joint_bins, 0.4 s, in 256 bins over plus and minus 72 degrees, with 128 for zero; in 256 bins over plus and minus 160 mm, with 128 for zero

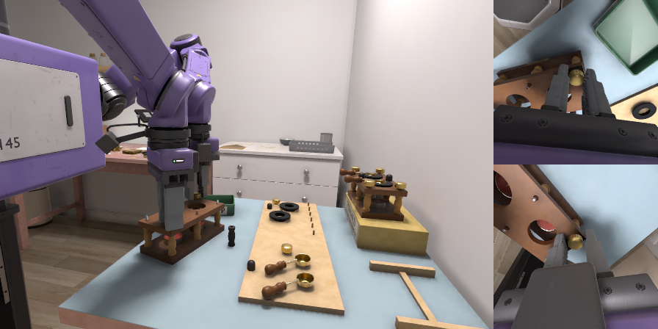R joints 128 14 59 118 -43 -69 64, 356 -3 80, 0 0 -100, 64 -77 0, 28. L joints 135 44 46 135 -52 -74 48, 352 147 79, 0 0 -100, 73 68 0, 22. Torso joints 672. Base. Camera 535 -414 263, -12 97 -20, 99 13 2

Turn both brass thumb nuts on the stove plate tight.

128 128 128 128 128 128 125 23 129 127 127 128 128 129 132 25 128 128 128 128
